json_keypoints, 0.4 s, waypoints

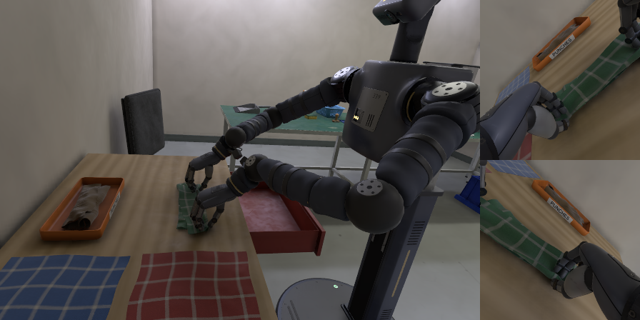R 604 -132 817, 12 2 -99, 98 13 12, 9, tips 15 34 125, 21 60 126, 4 56 125, -13 54 122, -27 58 109. L 587 77 817, 12 -1 -99, -99 8 -12, 9, tips 15 -33 124, 21 -56 125, 4 -56 125, -12 -57 122, -28 -58 110. Base. Camera 650 769 1279, -19 -91 -36, -98 17 9
{"right": {"points": [589.6, -133.5, 936.1, 589.4, -133.6, 815.2, 618.3, -129.9, 818.8], "thumb": [14.9, 33.7, 124.5], "index": [20.9, 60.2, 125.7], "middle": [4.3, 55.8, 125.5], "ring": [-12.5, 53.6, 121.9], "little": [-27.5, 58.3, 109.4]}, "left": {"points": [572.9, 78.5, 936.1, 573.1, 78.6, 815.3, 601.3, 76.3, 818.7], "thumb": [15.5, -32.8, 124.4], "index": [20.7, -56.4, 125.5], "middle": [4.1, -56.3, 125.2], "ring": [-12.4, -56.9, 121.7], "little": [-28.1, -58.3, 109.5]}, "base": [0.0, 0.0, 0.000]}

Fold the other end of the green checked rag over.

{"right": {"points": [590.0, -132.7, 935.8, 596.6, -132.0, 815.5, 616.4, -129.5, 818.3], "thumb": [15.0, 42.4, 124.6], "index": [21.0, 50.0, 125.9], "middle": [4.3, 47.8, 125.6], "ring": [-12.5, 46.5, 121.9], "little": [-27.5, 49.2, 109.4]}, "left": {"points": [573.3, 78.4, 935.7, 579.7, 77.9, 815.5, 599.5, 76.3, 818.2], "thumb": [14.6, -40.4, 124.5], "index": [20.7, -47.5, 124.7], "middle": [4.1, -48.5, 125.4], "ring": [-12.5, -48.8, 121.7], "little": [-27.0, -48.7, 109.6]}, "base": [0.1, 0.0, 0.000]}
